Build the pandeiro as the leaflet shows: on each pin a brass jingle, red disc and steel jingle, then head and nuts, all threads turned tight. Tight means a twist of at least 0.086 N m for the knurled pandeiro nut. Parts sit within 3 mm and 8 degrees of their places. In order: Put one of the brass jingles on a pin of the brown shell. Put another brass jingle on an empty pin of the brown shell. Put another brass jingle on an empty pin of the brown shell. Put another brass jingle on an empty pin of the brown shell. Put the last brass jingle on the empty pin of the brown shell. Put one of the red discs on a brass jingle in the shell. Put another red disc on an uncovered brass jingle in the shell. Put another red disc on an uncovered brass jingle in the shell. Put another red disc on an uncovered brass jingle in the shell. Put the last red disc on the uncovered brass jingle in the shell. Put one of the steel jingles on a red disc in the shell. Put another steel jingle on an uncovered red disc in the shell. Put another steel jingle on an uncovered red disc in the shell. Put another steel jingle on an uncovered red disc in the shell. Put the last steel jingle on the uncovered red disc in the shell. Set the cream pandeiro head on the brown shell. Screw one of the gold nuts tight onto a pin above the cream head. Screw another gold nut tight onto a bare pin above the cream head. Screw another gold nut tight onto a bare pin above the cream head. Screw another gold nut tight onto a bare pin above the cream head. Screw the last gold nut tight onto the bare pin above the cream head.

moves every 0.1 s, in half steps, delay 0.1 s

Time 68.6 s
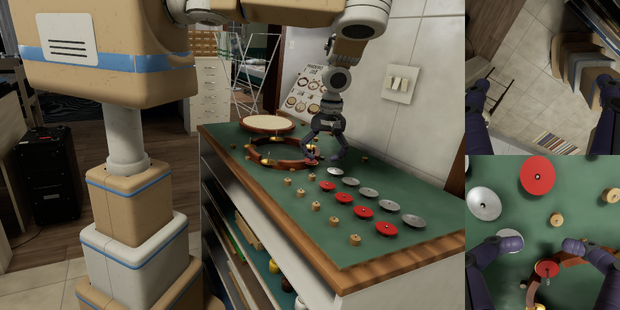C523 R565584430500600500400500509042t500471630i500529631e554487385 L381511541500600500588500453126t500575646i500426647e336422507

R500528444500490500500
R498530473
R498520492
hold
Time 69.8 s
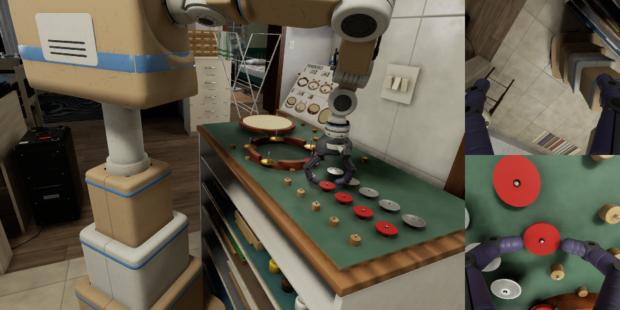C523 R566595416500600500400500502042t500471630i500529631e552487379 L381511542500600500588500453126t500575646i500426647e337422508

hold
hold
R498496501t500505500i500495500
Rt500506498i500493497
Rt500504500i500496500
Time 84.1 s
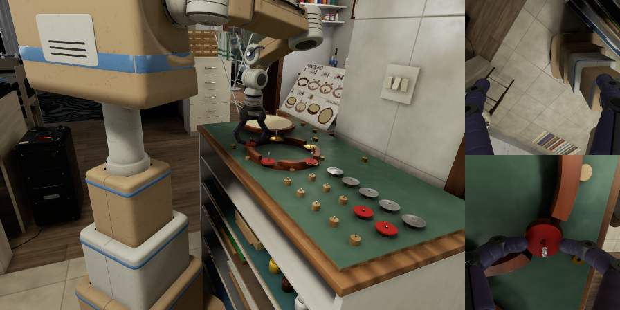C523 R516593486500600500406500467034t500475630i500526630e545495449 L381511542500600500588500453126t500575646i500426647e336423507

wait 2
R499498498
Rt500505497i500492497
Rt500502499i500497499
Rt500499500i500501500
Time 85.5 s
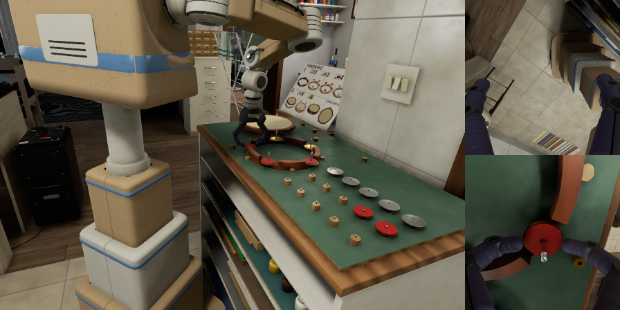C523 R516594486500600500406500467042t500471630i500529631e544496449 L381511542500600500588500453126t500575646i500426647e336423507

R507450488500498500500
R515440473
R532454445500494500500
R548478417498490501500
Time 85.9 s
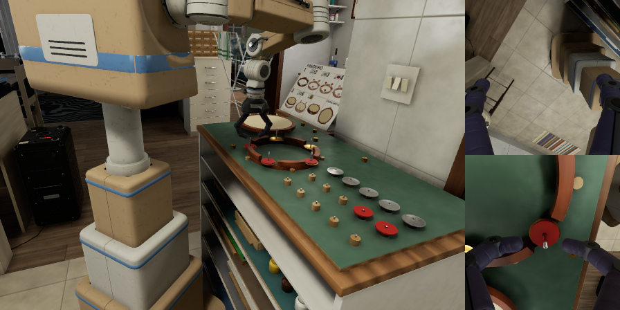C523 R520583480500600501406500465042t500471630i500529631e550490443 L380511542500600500588500453126t500575646i500426647e336423507

R562494398498488501500e544482402
R569498388500486500500e540484382
R568500386500486500500
R567498386500486500500
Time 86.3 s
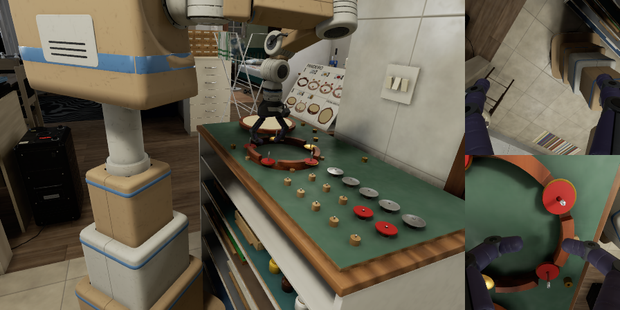C523 R531583462500600501410500457042t500471630i500529631e556487426 L381511542500600500588500453126t500575646i500426647e336423507

R567500386498486499500
R567500386498486499500
R568500386500486500500
R567498388500486500500
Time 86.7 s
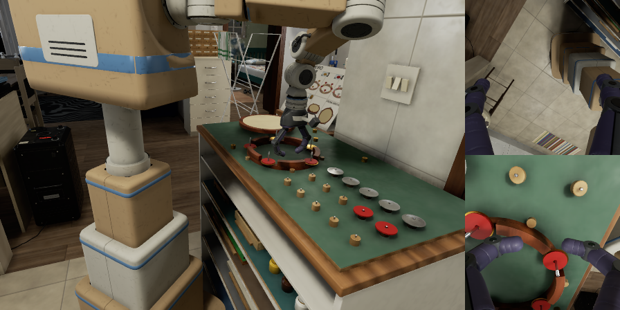C523 R547583436499600501415500448042t500471630i500529631e556487390 L381511542500600500588500453126t500575646i500426647e336423507

R568498386499486498500
R567498386499486498500
R568500386499486498500
R567500388499486498500
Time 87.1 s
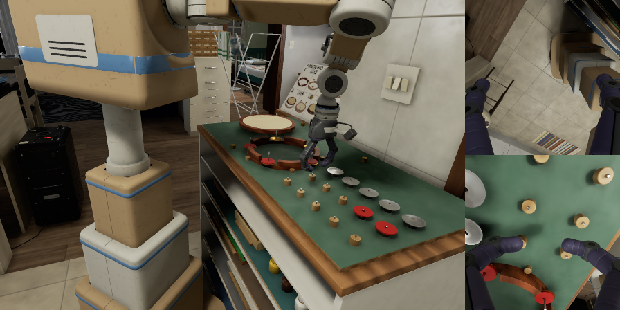C523 R561584413499600501420500440042t500471630i500529631e547485369 L381511541500600500588500453126t500575646i500426647e337423507

R565498389499486498500e464498450
R563500390499486498500e472500460
R555510404499488498500e486498481
R544520424498490499500e498498501
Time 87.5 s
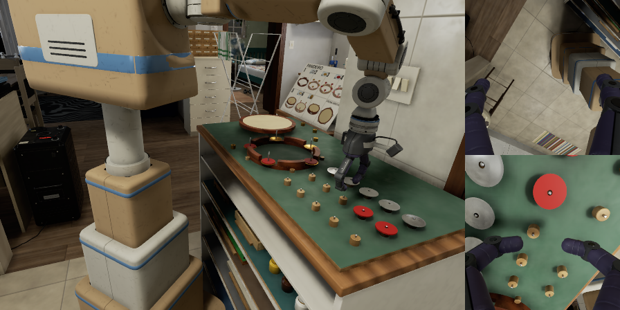C523 R573584393499600501425500433042t500471630i500529631e542485362 L381511541500600500588500453126t500575646i500426647e337423508

R526526455498494499500e505506509
R511528480499496498500e512508511
R501516496
hold
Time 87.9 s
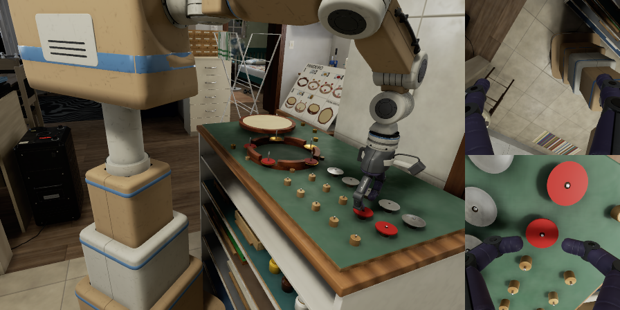C523 R578590385500600500428500430042t500471630i500529631e542485363 L381511542500600500588500453126t500575646i500426647e337423508

hold
hold
R498498499
hold
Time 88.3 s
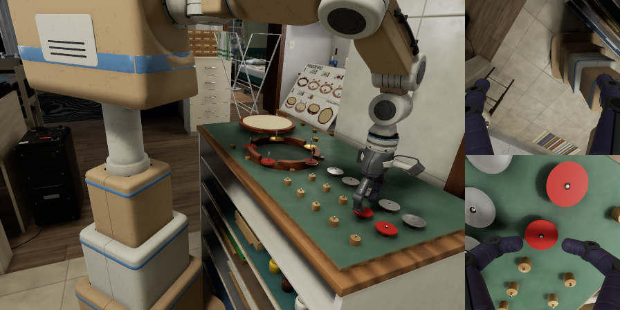C523 R578590385500600500428500430042t500471630i500529631e542485362 L381511541500600500588500453126t500575646i500426647e337423508

R498502501
R497510503
R497516503
R497520503498500501500
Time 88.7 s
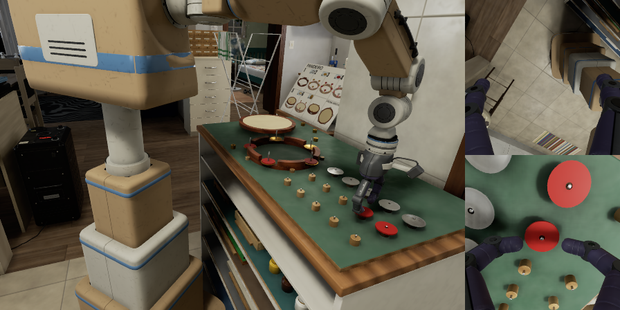C523 R578593385500600500428500430042t500471630i500529631e543486364 L381511541500600500588500453126t500575646i500426647e337423508

R496514501
hold
R497498497
hold
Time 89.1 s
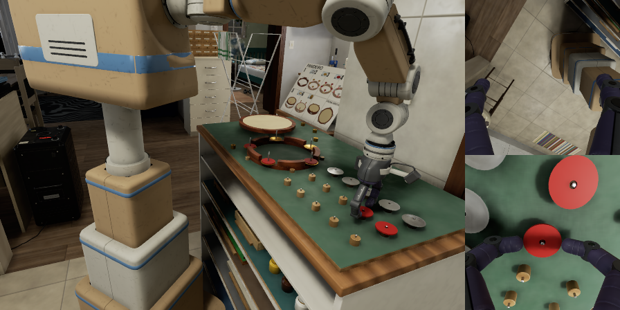C523 R578595386500600499428499430042t500471630i500529631e545486366 L381511542500600500588500453126t500575646i500426647e337423508

hold
hold
R498498501
R497498503
R495496504
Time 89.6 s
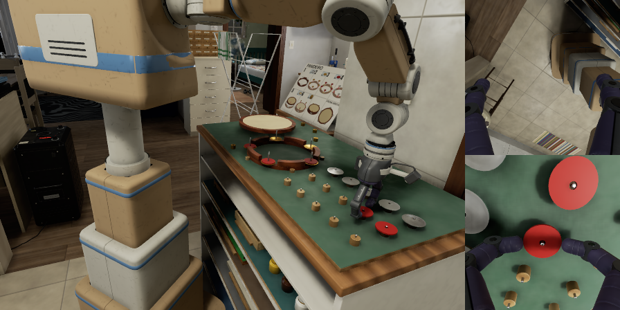C523 R578595386500600499428499430042t500471630i500529631e545486366 L381511542500600500588500453126t500575646i500426647e337423508

hold
hold
hold
R499496496502500499500
hold
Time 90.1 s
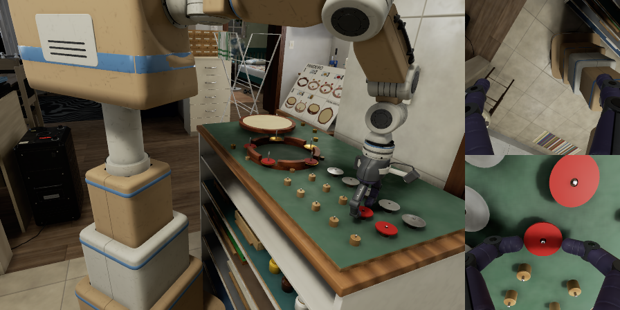C523 R578595386500600500428499430042t500471630i500529631e545486366 L381511541500600500588500453126t500575646i500426647e337423508

R499496496
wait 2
R498498499
hold
Rt500505500i500495500
Rt500506498i500492497
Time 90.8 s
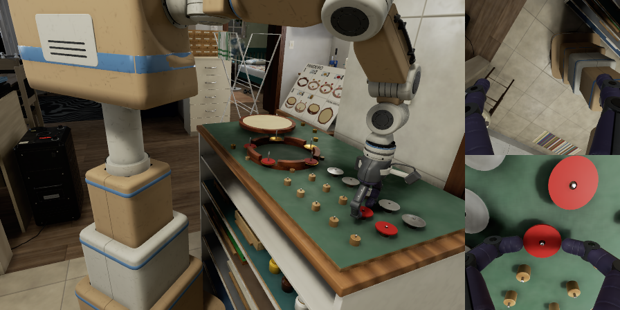C523 R578595385500600500428500430042t500471630i500529631e544486365 L381511542500600500588500453126t500575646i500426647e337423508

Rt500504500i500496500
Rt500502499i500496499
Rt500503499i500496499
hold
R498496499i500495499
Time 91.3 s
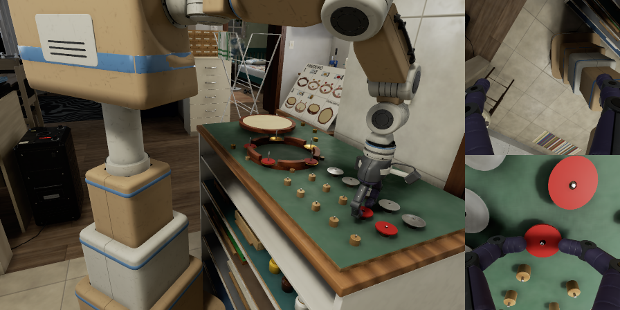C523 R578595385500600500428500430034t500474630i500525630e544486365 L381511542500600500588500453126t500575646i500426647e337423508

R498482499499498498500t500504499
R496466501i500493498
R493446512t500505498i500492497
R488434529t500506498i500491497
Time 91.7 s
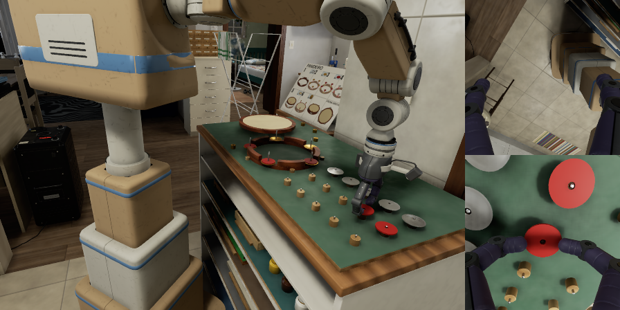C523 R578592386501600500429500430034t500475630i500525631e543485363 L381511541500600500588500453126t500575646i500426647e337423508

R479448563500498500500i500490496
R470474595501496502500t500507497i500489496
R466490617501494502500t500508497i500488495
R462496626500494500500
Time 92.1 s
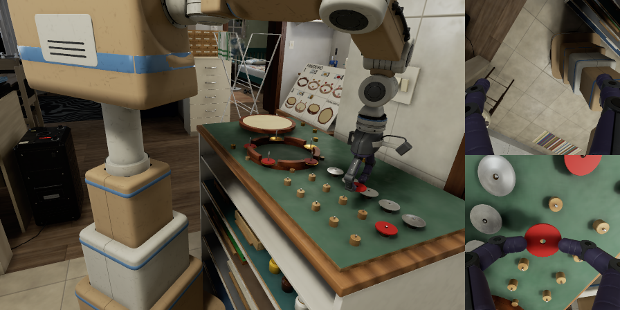C523 R574583400501600500430501429034t500475630i500525631e546484367 L381511541500600500588500453126t500575646i500426647e337423508

R461498628500494500500
R459496629500494500500t500507497i500489496
R460496625501494502500i500490496
R459496629501494502500t500506497
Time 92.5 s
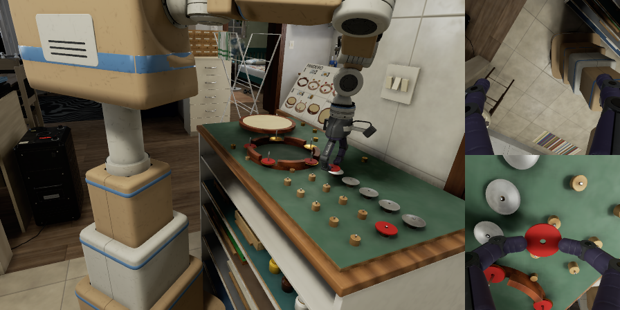C523 R566583426501600500433500426034t500475631i500525631e555486385 L381511542500600500588500453126t500575646i500426647e337423508

R460498626501494502500i500491496e526502617
R462496626502494499500i500491497
R462496626502494499500
R459496629500494500500
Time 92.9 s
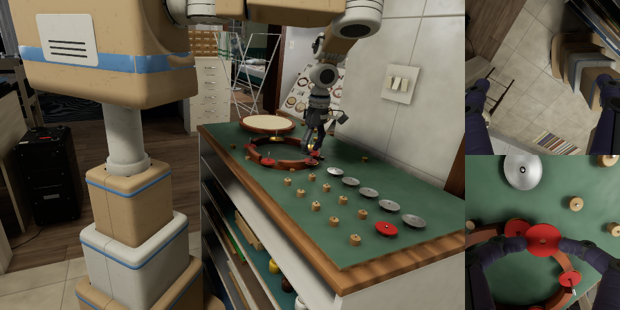C523 R560583449500600500436500423034t500475630i500525631e558487403 L381511542500600500588500453126t500575646i500426647e337423508

R460496626500494500500
R460496626502494499500
R460498626502494499500t500505498
R460496626502494499500
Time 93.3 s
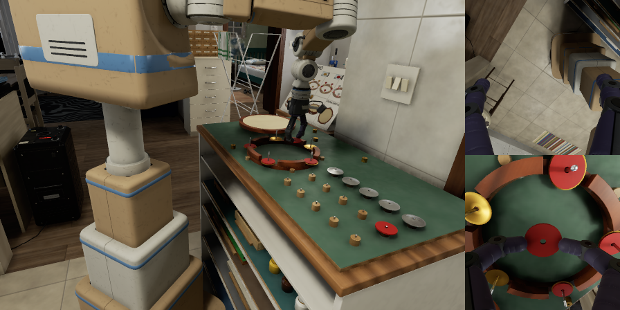C523 R553583476500600500439500421034t500475630i500525631e555488429 L381511542500600500588500453126t500575646i500426647e336423507

R463496621502494499500i500492497
R466496610
R474496583502496499500
R484496551
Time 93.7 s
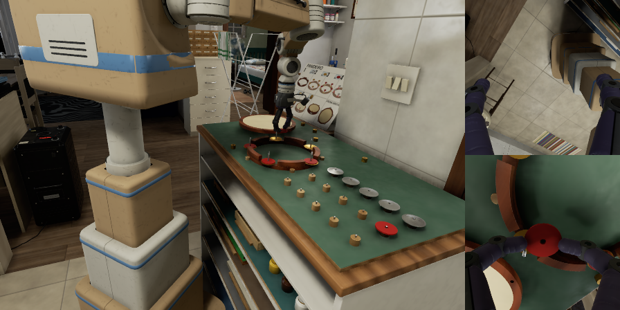C523 R544583503499600500442499418034t500475630i500525631e540490456 L381511542500600500588500453126t500575646i500426647e336423507

R492496523
hold
hold
hold
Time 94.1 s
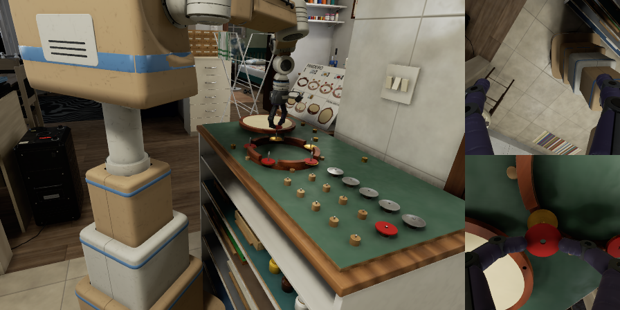C523 R543583508499600500443500418034t500475630i500525631e537491459 L380511542500600500588500453126t500575646i500426647e336423507

hold
hold
R500498494
R500500492
hold
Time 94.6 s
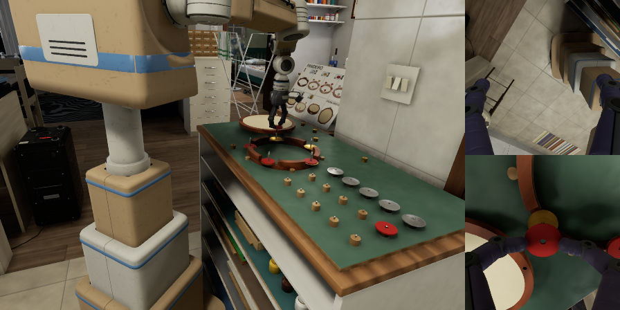C523 R543583508500600500443500418034t500475630i500525631e537491459 L381511542500600500588500453126t500575646i500426647e336423507

hold
R499496496
hold
R499500498
R499508498
R499512498
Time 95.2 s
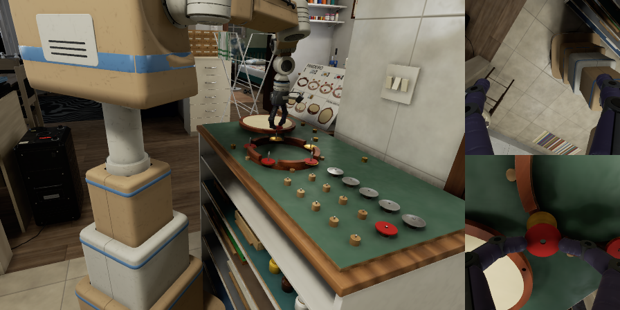C523 R543583508500600500443500418034t500475630i500525631e538491459 L381511542500600500588500453126t500575646i500426647e336423507

R499514498
R499520496
R497534497
R499538496
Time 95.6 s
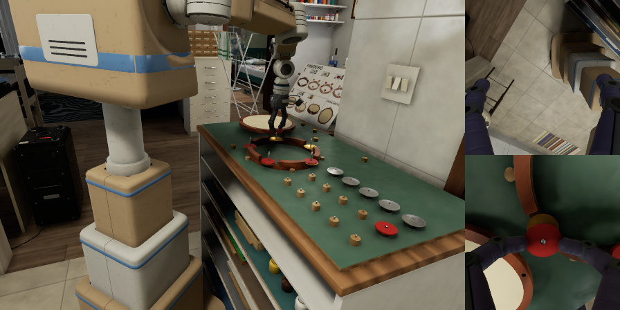C523 R543588508499600500443500418034t500475630i500525631e536494460 L381511542500600500588500453126t500575646i500426647e336423507

R499534496
R499520498
hold
hold
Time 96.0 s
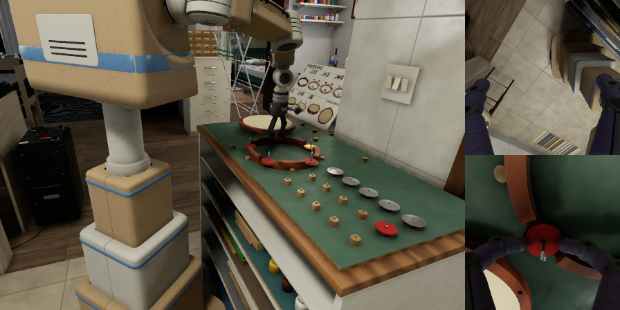C523 R543594508499600500443500418034t500475630i500525631e534498461 L381511542500600500588500453126t500575646i500426647e336423507

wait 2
Rt500504498i500494497
Rt500501499i500497499
Rt500499500i500501500
Rt500497500i500503500
Rt500496500i500504500
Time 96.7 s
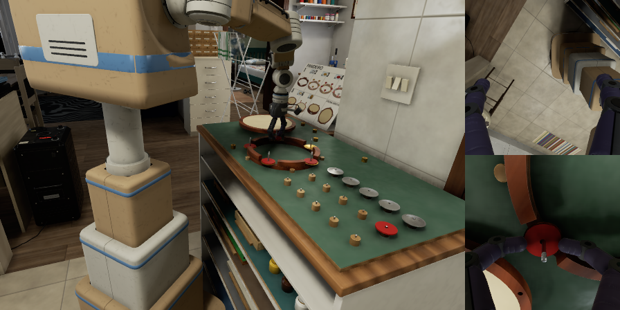C523 R543594508500600500443500418034t500474630i500525631e534498461 L381511542500600500588500453126t500575646i500426647e336423507

hold
hold
hold
hold
R499486496
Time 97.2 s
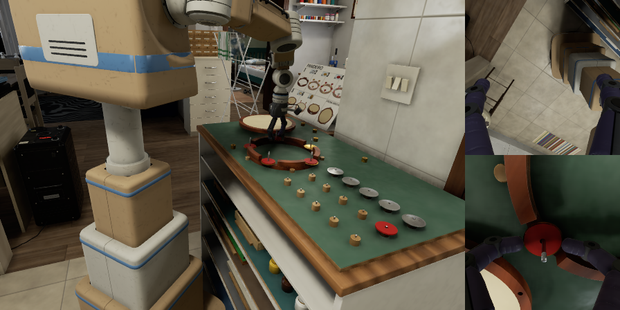C523 R543594508500600500443500418042t500471630i500529631e534498461 L381511542500600500588500453126t500575646i500426647e336423507

R498470494
R502450485
R507440469
R517452439500502500500
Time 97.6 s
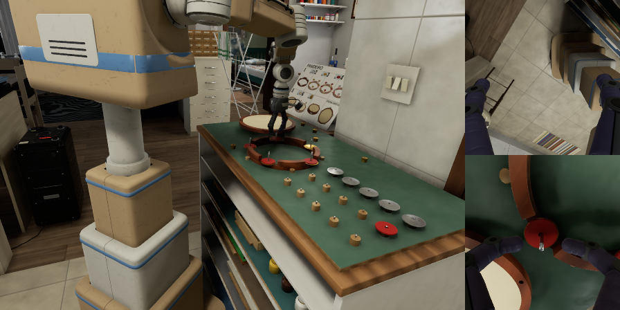C523 R544588507500600501443500418042t500471630i500529631e537495459 L381511542500600500588500453126t500575646i500426647e336423507

R525474407498504501500e563476423
R532490384498504501500e564486400
R536496375500504500500e558488393
R535500373500506500500
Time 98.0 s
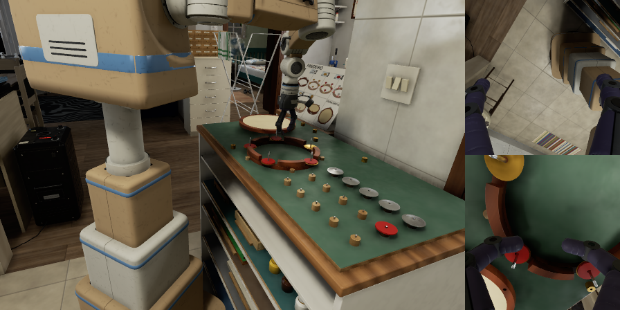C523 R549583488500600501441501419042t500471630i500529631e550489443 L381511542500600500588500453126t500575646i500426647e336423507

R535500371499506502500
R535500373499506502500
R535498373
R536500375498504501500
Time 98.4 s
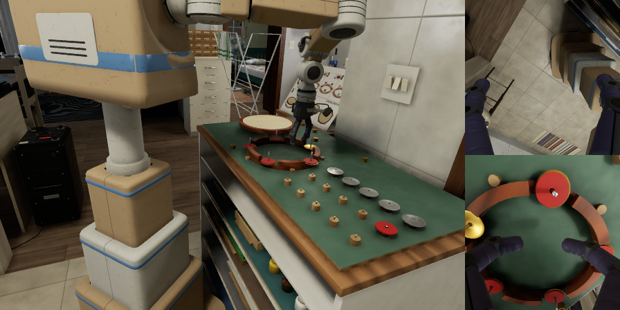C523 R558583459500600501438501422042t500471630i500529631e558487412 L381511542500600500588500453126t500575646i500426647e336422508

R535500373498506501500
R535498373500506500500
R535498373500506500500
R534498375
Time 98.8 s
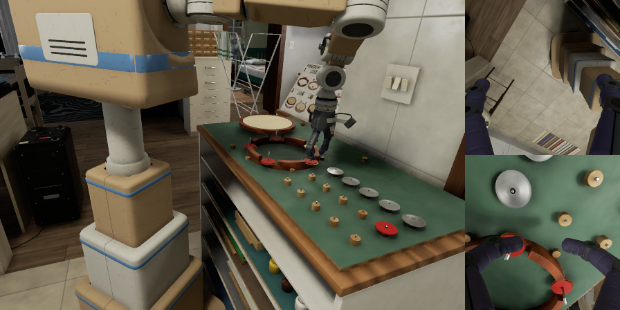C523 R564583437500600501435501424042t500471630i500529631e557486393 L381511541500600500588500453126t500575646i500426647e336422508

R535498373498506499500
R535498373
R536498375500506500500e460496426
R535498373500506500500e457500433
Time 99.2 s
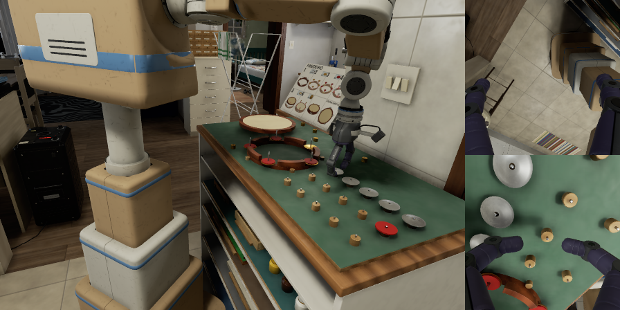C523 R572584411500600500433500426042t500471630i500529631e550485374 L381511542500600500588500453126t500575646i500426647e337422508

R535498377500506500500
R535498373499504498500
R534500375498504499500
R529508393498504499500
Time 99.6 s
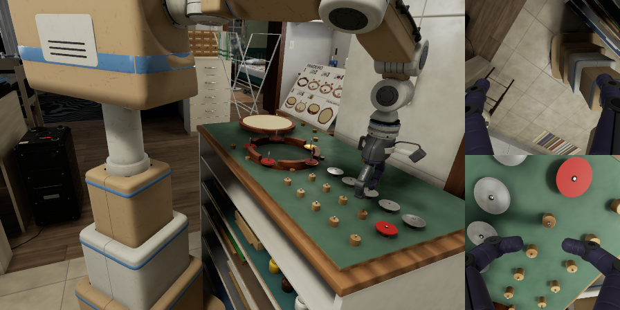C523 R580584385500600501430500429042t500471630i500529631e542484362 L381511541500600500588500453126t500575646i500426647e337423508

R523518416499504498500
R513526446
R505528474
R500518494
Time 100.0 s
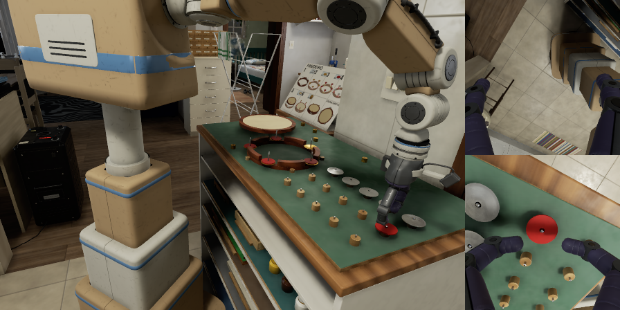C523 R584589370500600501428500430042t500471630i500529631e541484361 L381511541500600500588500453126t500575646i500426647e337423508

hold
hold
hold
hold
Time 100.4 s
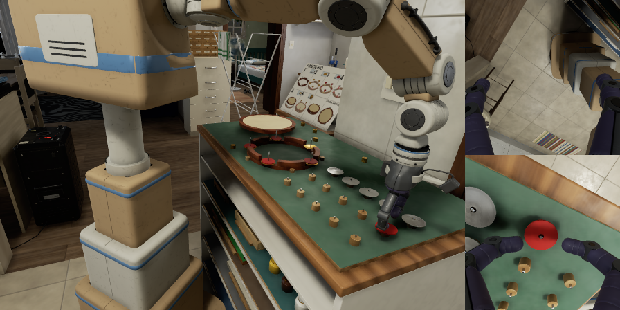C523 R584591369500600500428500430042t500471630i500529631e542484362 L381511542500600500588500453126t500575646i500426647e337423508

hold
R496496501
R495496504
hold
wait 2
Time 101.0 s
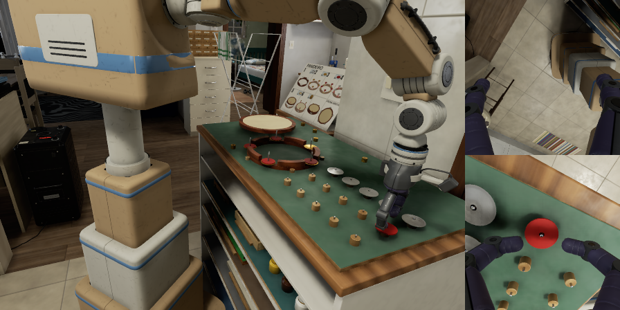C523 R584591370500600500428500430042t500471630i500529631e542484362 L381511542500600500588500453126t500575646i500426647e337423508

R498506501
R500516500500502500500
R500520500
R498518501
hold
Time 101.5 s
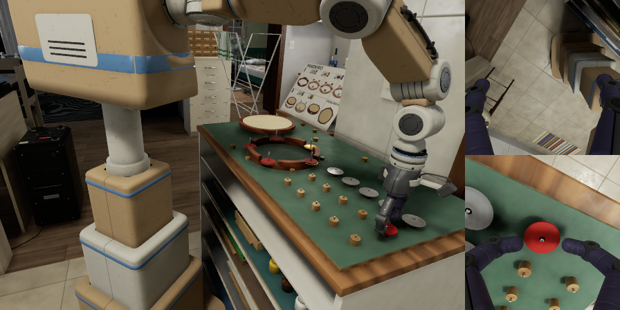C523 R584594370500600500428500431042t500471630i500529631e544486365 L381511542500600500588500453126t500575646i500426647e337423508

hold
R498496499500500500500
hold
R498498499
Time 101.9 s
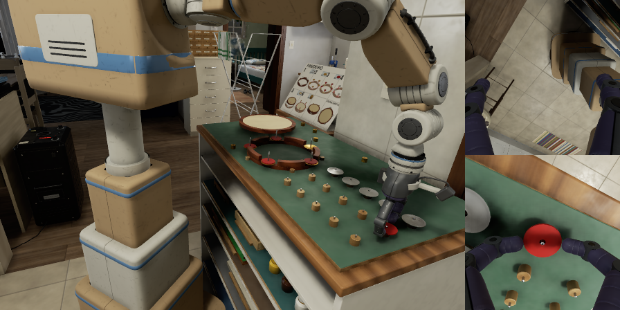C523 R584595370500600500428500431042t500471630i500529631e544486365 L381511541500600500588500453126t500575646i500426647e337423508

hold
Rt500505500i500495500
R498496499500498500500t500508498i500492497
R496496499t500504500i500496500
Rt500503499i500495498
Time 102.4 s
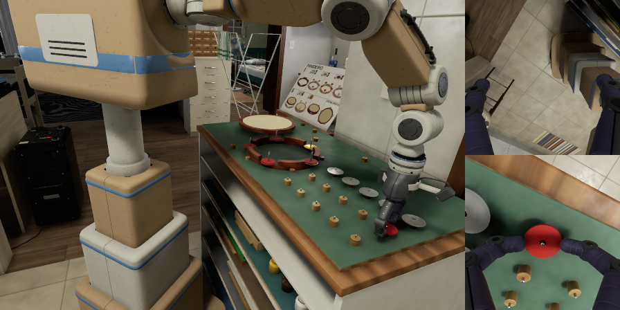C523 R584595370500600500428500430034t500475630i500526630e544486365 L381511541500600500588500453126t500575646i500426647e337423508

hold
Rt500503498i500494498
R498496499t500504498i500493498
R498484499t500505498i500492497
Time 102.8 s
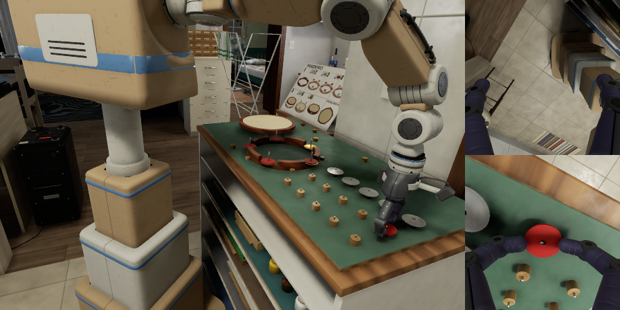C523 R584595370500600500428500430034t500475630i500526630e544486365 L381511542500600500588500453126t500575646i500426647e337423508

R498468501t500506498i500491497
R497448509
R495436524500502500500t500507497i500489496
R492446557500506500500t500508497
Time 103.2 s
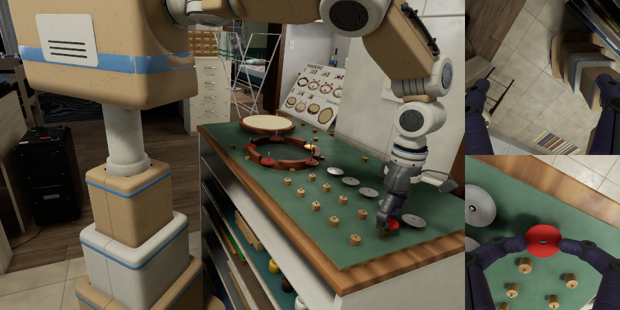C523 R584588371500600500428500430034t500475630i500526630e541483361 L381511541500600500588500453126t500575646i500426647e337423508

R489470589500510500500i500487495
R488488614500512500500t500509496
R487494625500512500500i500486494
R485496625500512500500
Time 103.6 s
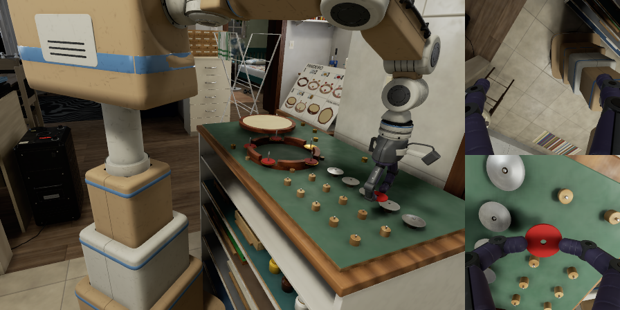C523 R583583387500600500424500435034t500475630i500526631e543483364 L381511541500600500588500453126t500575646i500426647e337423508

R482498624501514502500t500508497i500487495
R484498623501514502500i500488495
R485496627500514500500t500507497
R485496627500514500500
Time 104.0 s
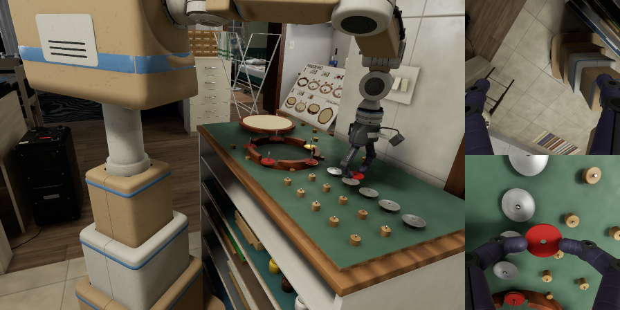C523 R580583412500600500418500442034t500475630i500526631e551485377 L381511542500600500588500453126t500575646i500426647e337423508

R485496625502514499500i500489496e531504597
R485498625502512499500
R487494625502512499500
R482498624500512500500
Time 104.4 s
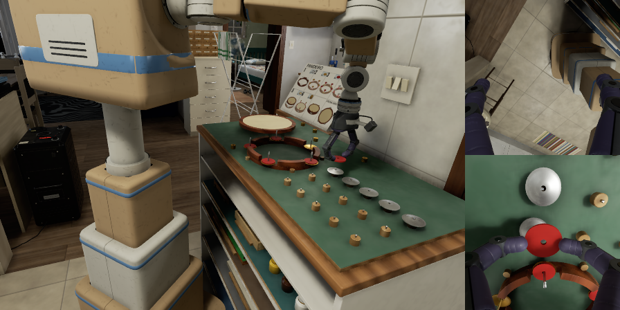C523 R578583439500600500413500450034t500475630i500526631e557487396 L381511542500600500588500453126t500575646i500426647e337423507

R484496623500514500500
R486496621500514500500t500506497i500490496
R486496623502514499500
R485498619501512498500
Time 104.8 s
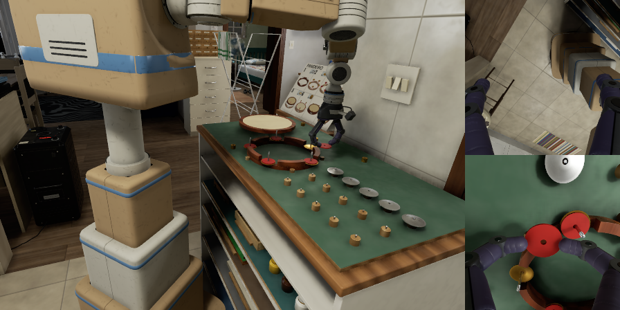C523 R576583464499600500409499459034t500475630i500526631e557489420 L381511542500600500588500453126t500575646i500426647e336423507

R486498606501510498500
R490496578501508498500
R492496550
R496496522
